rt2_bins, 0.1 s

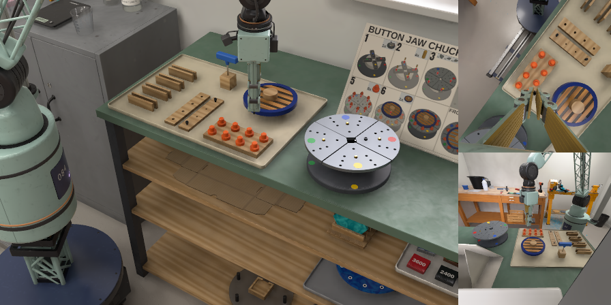R 735 35 138, -1 1 -100, 2 100 1, 7. Base. Camera 778 -1314 1025, -7 78 -62, 100 6 -4

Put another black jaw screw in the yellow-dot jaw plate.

0 143 119 131 128 128 142 255 128 128 128
